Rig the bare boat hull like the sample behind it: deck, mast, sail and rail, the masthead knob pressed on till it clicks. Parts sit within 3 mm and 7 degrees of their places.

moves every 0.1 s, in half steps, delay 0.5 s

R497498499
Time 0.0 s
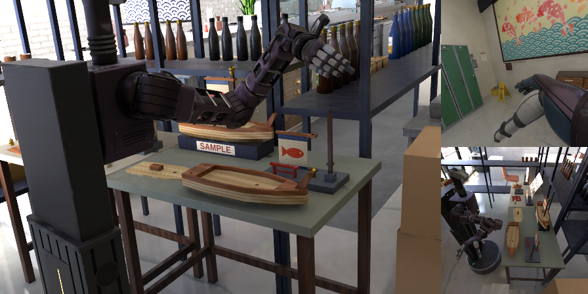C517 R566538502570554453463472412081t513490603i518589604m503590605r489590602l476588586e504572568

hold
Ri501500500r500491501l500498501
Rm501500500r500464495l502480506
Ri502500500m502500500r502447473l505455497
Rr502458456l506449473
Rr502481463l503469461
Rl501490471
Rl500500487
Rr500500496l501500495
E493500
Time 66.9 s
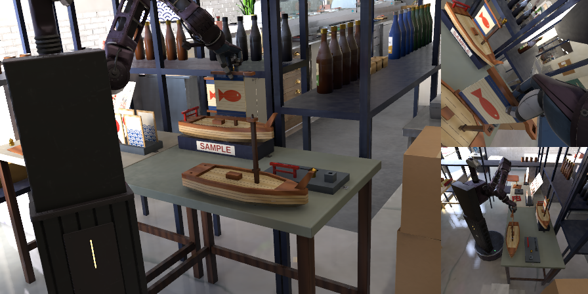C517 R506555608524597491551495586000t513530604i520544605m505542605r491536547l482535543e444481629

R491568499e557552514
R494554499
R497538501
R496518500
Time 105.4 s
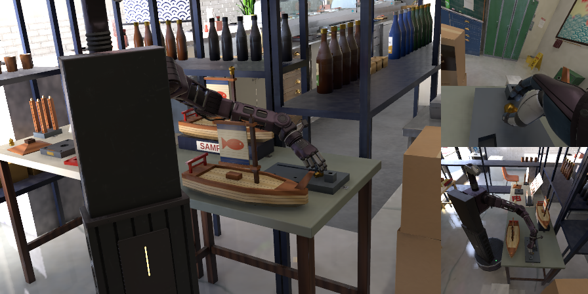C517 R574641620543590498528484405032t512517604i520562605m505561605r492534555l482533550e483582645

R501498503489494529500
R502498504488494528500
R503498502488494528500
R502498501490494524500
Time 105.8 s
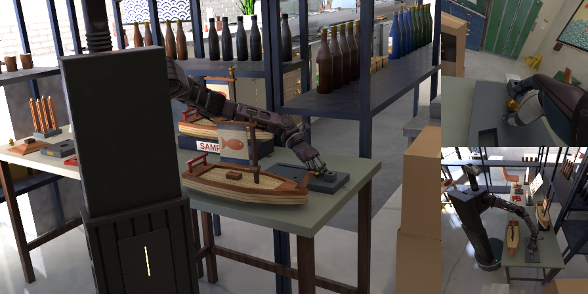C517 R574644620535593495531483406032t512517604i520562605m505561605r492534555l482533550e486583643

R499498502492496521500
R499498502495498516500
R499498502496498510500
hold
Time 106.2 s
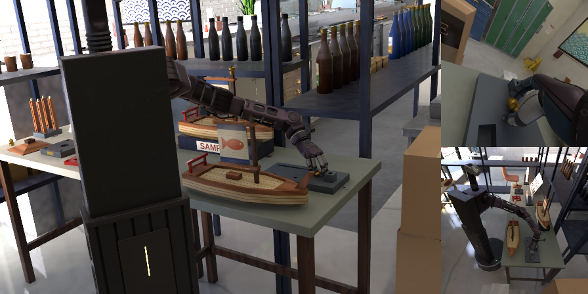C517 R574644621516598488539482410032t512517604i520562605m505561605r492533556l482533550e493580641

hold
hold
hold
Rt500505500i500495500m500495500
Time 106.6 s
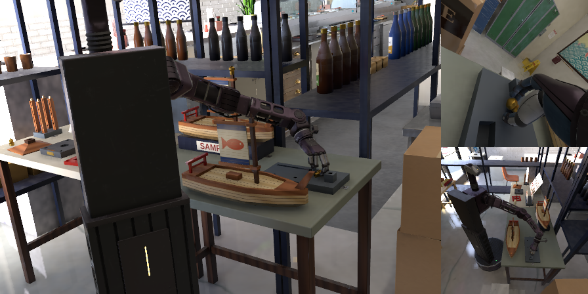C517 R574644621503598483543483411032t512517604i520562605m505561605r492533556l482533550e499579638

hold
Rt500505500i500495500m500495500
Rt500505500i500495500m500495500
Rt500504500i500495500m500495500
Rt500499500i500495500m501500500
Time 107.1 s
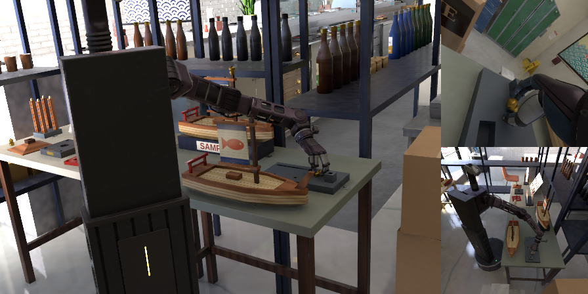C517 R574644621502598482544483412032t512517605i520562605m505561605r492533556l482533550e499579637

Rt500503499i500499499m500499499
Rt501508498i499498499m500497498r500501498l500500499
Rt501510498r500500497l501500498
Rt501508498m500496499
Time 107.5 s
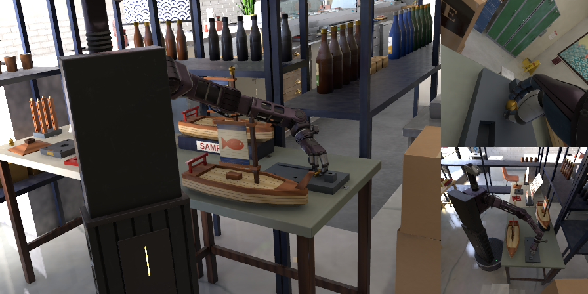C517 R574644621502598482544483412020t513523605i520555605m505555605r492533556l482533550e499579637

Ri500497499r500500498l501500498
Rr500500498l500500498
Ri500496499r500500498l500500498
hold
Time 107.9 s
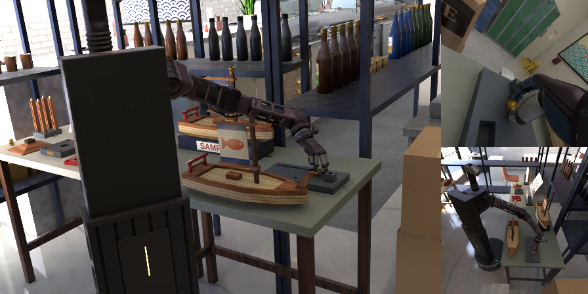C517 R574644621502598482544483412019t513523604i520554605m505555605r492534555l482533550e499579637

R498496499t500508498r500500498l500501498
R498490499r500500498
R497480498l500501498
R497470498r500501498
R496466500
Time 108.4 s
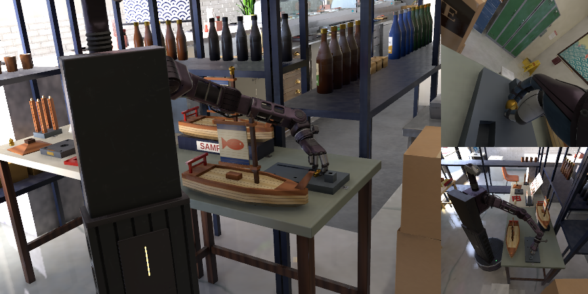C517 R574644621502598482544483412018t513524604i520554605m505555605r492533551l482533547e499579637

R498468499
R498476499t501508498m500495498r499501499l500501499
Rt501509498i499496499
hold
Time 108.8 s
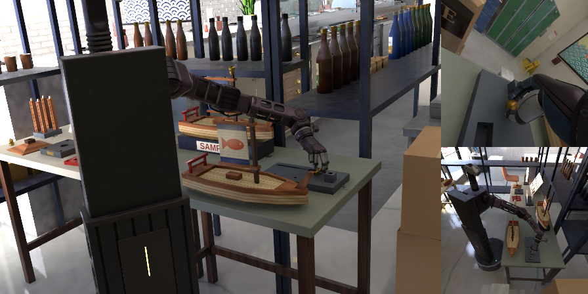C517 R574642621502598482544483412018t513524604i520554605m505555605r492534549l482534544e499578638

Rr500501499
hold
hold
R494482501500502500500t501510497
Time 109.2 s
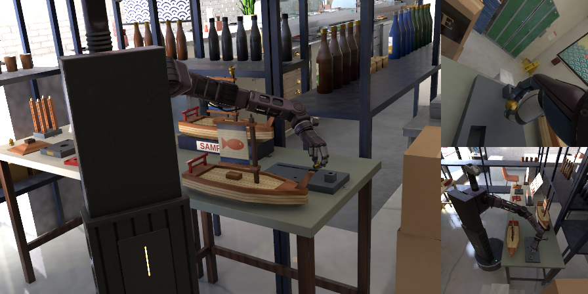C517 R574637621502598482544483412018t513524604i520554605m506555605r492535548l482534544e498575641

R488468504502504497500m499495498
R473454514505510489500
R457450523507516481500
R445446532509522475500
R438442535511524471500
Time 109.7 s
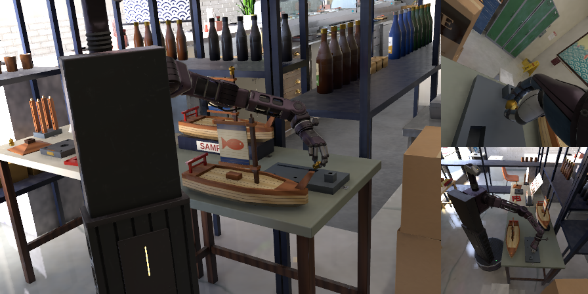C517 R574636621502598482544483412018t513524604i520554605m506555605r492536547l482535543e498574641

R433438531510526469500
R433438524510526469500
R433440513508524468500
R432440503507522466500
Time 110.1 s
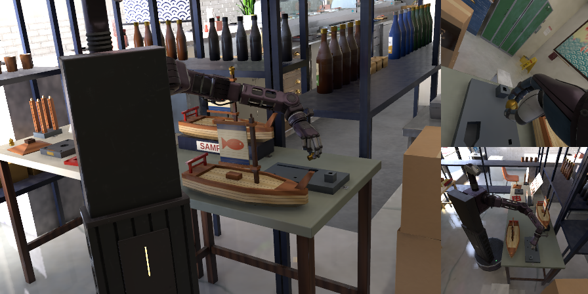C517 R569628624509599486535483408017t513524604i520554605m505555605r492536547l482535543e491570647

R431440490505522465500
R431440483503522464500
R432442477502522463500e417518498
R435442476499520464500e418524491
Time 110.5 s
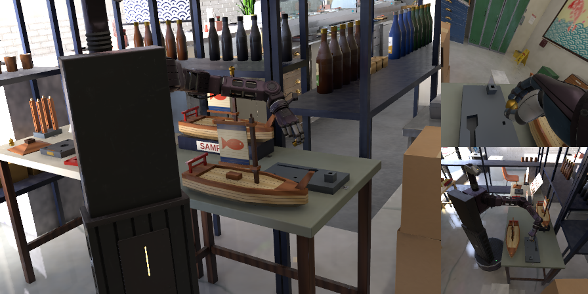C517 R558617630526596490518485403017t513524604i520554605m505555605r492536547l482535543e475565655

R433442475499520464500
R433442475497520463500
R436442474497522463500t500509498i499495499
R438444471494522464500
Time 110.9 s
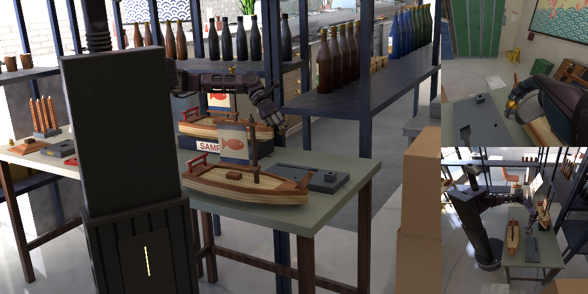C517 R544604629548587488498488401017t513524604i520554605m505555605r492536547l482535543e457564658

R446446466492520464500
R453450459490520463500
R460454447490520463500
R467458439489520465500
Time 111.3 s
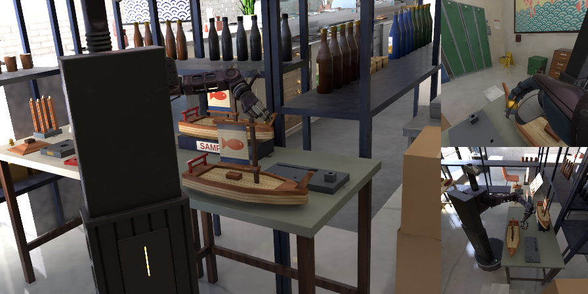C517 R532592624566572481482490402017t513524604i520554605m505555605r492536547l482535543e441568656

R475462435488520467500
R481466436487518468500
R484478443487516471500
R487492452490512478500
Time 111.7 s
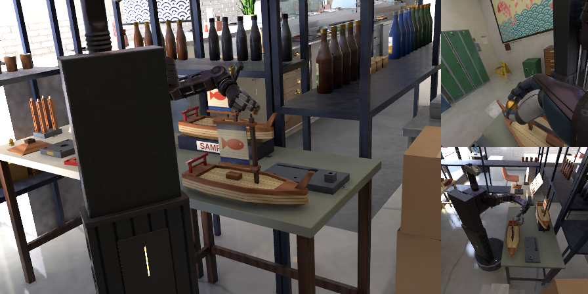C517 R522581617579553468467492406017t513524604i520553605m505555605r492536547l482535543e430574651

R491508469495508485500
R495520485
R496516495499502497500
hold
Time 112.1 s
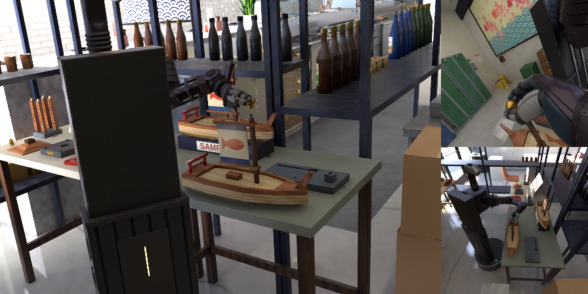C517 R518573604583532455454494411017t513524604i520553605m505555605r492536547l482535543e428582646

R498500499
hold
hold
hold
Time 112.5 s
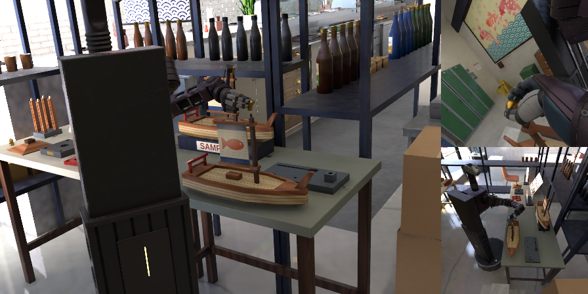C517 R516574599584523450450495414017t513524604i520553605m505555605r492536547l482535543e429589642

hold
R498500499500494500500
R499502497498488499500
R498502496497482498500
R498502496497478498500
R498502496497476498500
R498504496497478498500
R499502497497482498500
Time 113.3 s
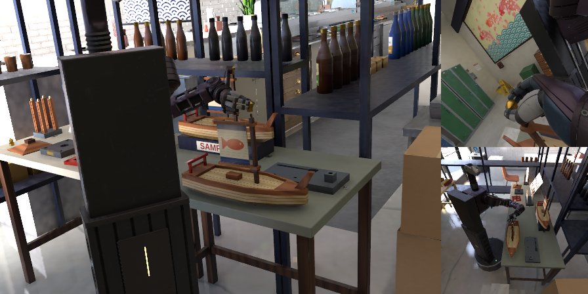C517 R516575599584522450450495413017t513524604i520553605m505555605r492536547l482535543e428590642

R499502497498488499500
hold
R498500499500498500500
hold
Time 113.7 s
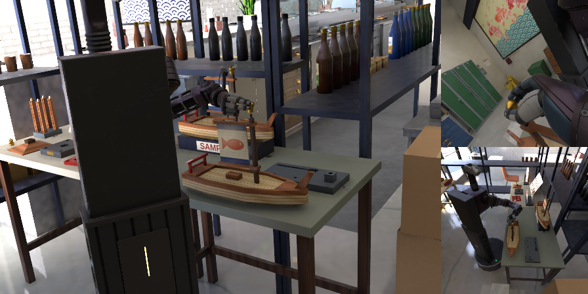C517 R517576599590521462463494407017t513524604i520553605m505555605r492536547l482535543e423591637

hold
hold
hold
hold
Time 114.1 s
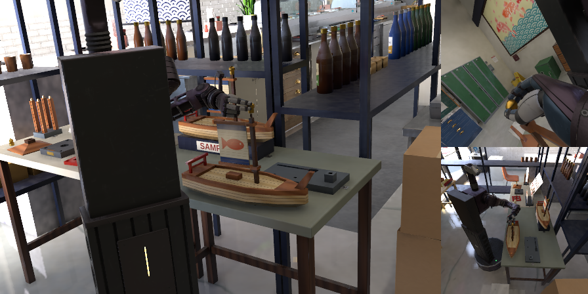C517 R517576599593519470471493405017t513524604i520553605m505555605r492536547l482535543e419593634

R498500496
hold
hold
Rt499509497
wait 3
R498500499501500498500
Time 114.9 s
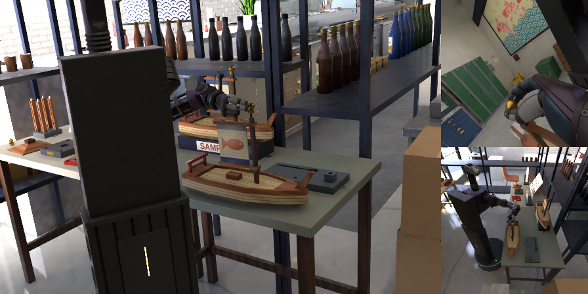C517 R517577599594519470471493405017t513524604i520553605m505555605r492536547l482535543e419593634

R498502499t502509498
R498506499
R497508498
R497508498
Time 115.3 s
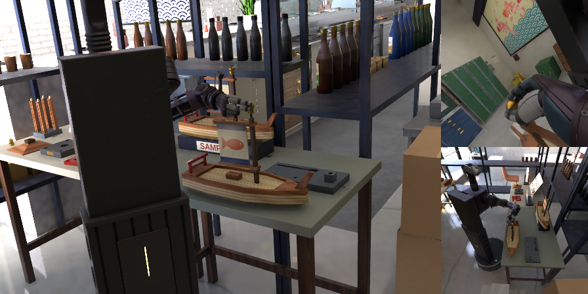C517 R517577599594519470471493405017t511524604i520553605m505555605r492536547l482535543e419593634

R498508499
R499510497
R499508497
R498504499
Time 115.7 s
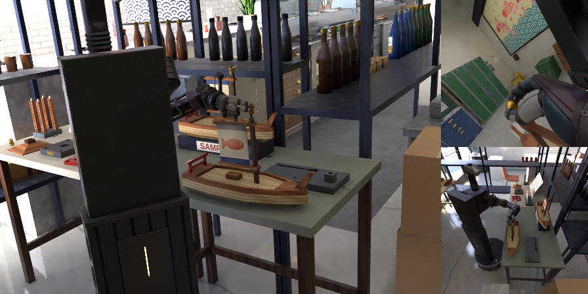C517 R517577599594519470471493405017t512524604i520553605m505554605r492536547l482535543e419593634

hold
hold
hold
Rt502517495i498492497m500491497r500500501
